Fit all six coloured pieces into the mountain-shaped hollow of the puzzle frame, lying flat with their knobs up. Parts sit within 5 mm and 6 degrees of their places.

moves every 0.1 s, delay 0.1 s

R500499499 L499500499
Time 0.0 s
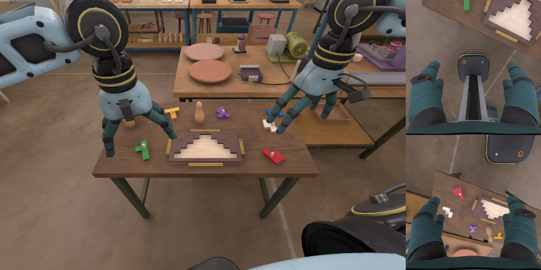C549 R554573331500600500407500463112t519434631i519566631m481566631r481434631e605516274 L462574316500600500593500536112t519566631i519434631m481434631r481566631e403530269

B503500497
B511500489
R499500499 B522501477
B533501467
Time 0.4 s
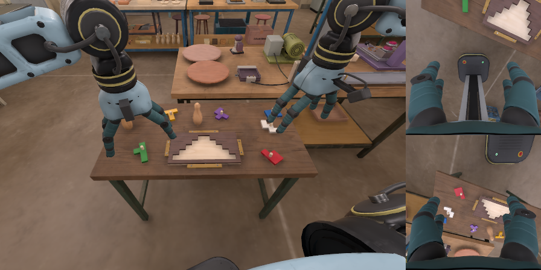C549 R554573331500600500407500463112t519434631i519566631m481566631r481434631e605517275 L462574316500600500593500537112t519566631i519434631m481434631r481566631e402530270

L499501502 B542501458
L499500501 B548500452
B552500447
B554500445
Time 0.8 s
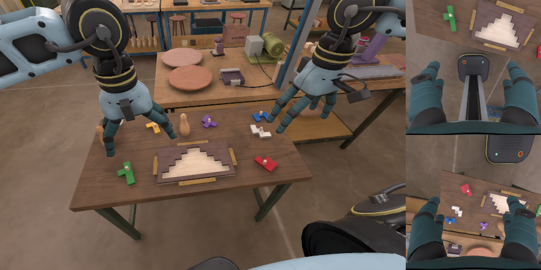C549 R554573331500600500407500463112t519434631i519566631m481566631r481434631e605516274 L462574316500600500593500536112t519566631i519434631m481434631r481566631e403530269

B554500445
B551500447
B547500452
B540501460
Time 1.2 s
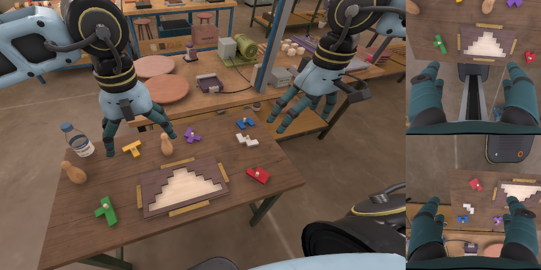C549 R554573330500600500407500463112t519434631i519566631m481566631r481434631e606517273 L462574315500600500593500536112t519566631i519434631m481434631r481566631e403530268

B531501469
B521501478
B510500489
hold
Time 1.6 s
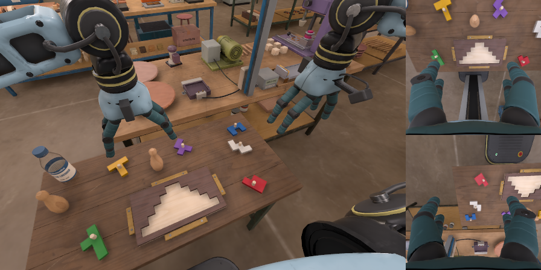C549 R554573330500600500407500463112t519434631i519566631m481566631r481434631e606516272 L462574315500600500593500536112t519566631i519434631m481434631r481566631e403530267

hold
hold
hold
hold
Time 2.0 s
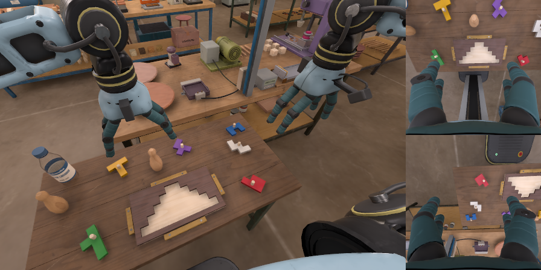C549 R554573331500600500407500463112t519434631i519566631m481566631r481434631e605516274 L462574316500600500593500536112t519566631i519434631m481434631r481566631e403530269

hold
hold
R499501498500497500500t500502500i500498500m500498500r500502500 L495503496500502500500t500498500i500502500m500502500r500497500
R497505498500492500500t500512500i500488500m500488500r500512500 L488509494500505500500t500488500i500512500m500512500r500488500
